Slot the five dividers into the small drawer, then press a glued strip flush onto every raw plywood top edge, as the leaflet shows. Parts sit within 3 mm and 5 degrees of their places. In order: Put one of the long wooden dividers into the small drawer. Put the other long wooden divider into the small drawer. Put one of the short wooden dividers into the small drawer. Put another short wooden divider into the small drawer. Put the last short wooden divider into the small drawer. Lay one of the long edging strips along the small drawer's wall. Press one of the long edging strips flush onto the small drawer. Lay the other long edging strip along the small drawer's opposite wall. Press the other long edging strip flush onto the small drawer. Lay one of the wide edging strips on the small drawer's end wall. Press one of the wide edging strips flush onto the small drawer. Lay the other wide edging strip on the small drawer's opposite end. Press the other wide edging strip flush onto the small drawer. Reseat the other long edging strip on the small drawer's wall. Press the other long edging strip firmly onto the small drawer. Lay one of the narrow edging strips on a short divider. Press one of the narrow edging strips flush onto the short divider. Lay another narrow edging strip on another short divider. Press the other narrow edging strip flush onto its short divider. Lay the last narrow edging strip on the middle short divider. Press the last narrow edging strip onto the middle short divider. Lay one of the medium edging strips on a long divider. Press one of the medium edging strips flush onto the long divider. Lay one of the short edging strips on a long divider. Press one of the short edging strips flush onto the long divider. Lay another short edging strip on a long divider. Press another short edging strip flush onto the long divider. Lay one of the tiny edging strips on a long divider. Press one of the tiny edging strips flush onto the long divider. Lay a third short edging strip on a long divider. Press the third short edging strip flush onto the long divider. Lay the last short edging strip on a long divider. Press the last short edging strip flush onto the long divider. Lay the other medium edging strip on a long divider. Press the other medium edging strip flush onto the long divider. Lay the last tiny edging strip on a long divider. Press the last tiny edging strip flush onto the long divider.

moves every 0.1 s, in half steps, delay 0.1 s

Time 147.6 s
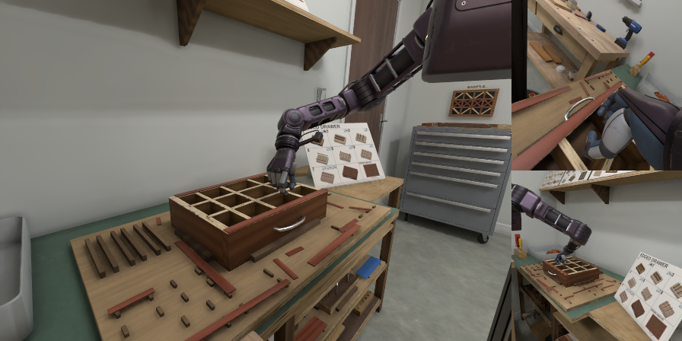C514 R523551392513599494456500410018t514518591i514561592m505536562r492534556l482533550e585488436

R544500466500438497500
R543502464500438497500e470500492
R543506464500440497500e467498492
R545508463499440498500e458488493
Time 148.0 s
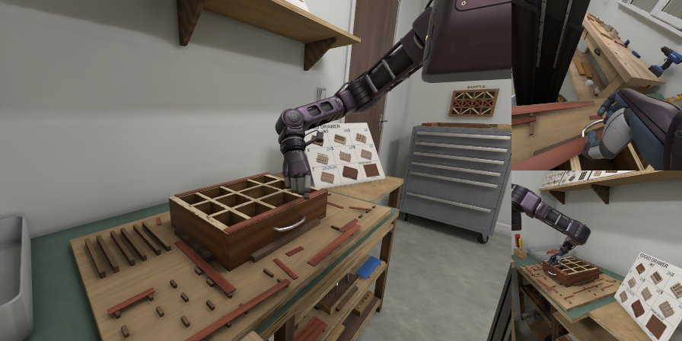C514 R533552384515599501503500400018t514518591i514561592m505536562r492534556l482533550e578488434

R546512465500440500500e448478493
R544520466502440499500e442478487
R544528466502440499500e441488478
R541542468500444497500e441500469
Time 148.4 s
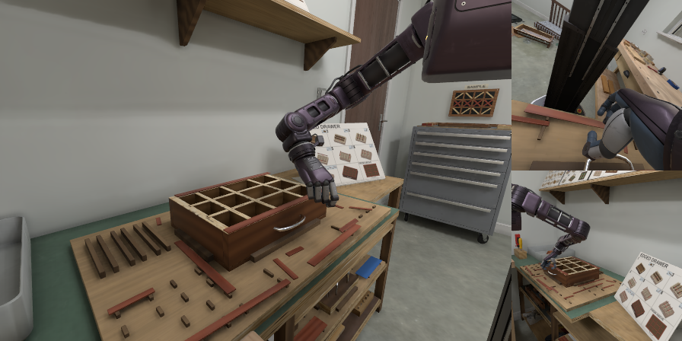C514 R542555378514599507543500410018t514518591i514561592m505536562r492534556l482533550e568485432

R536560472500452497500e451516462
R525566480502468499500e469528463
R514556488500484500500
R505536497
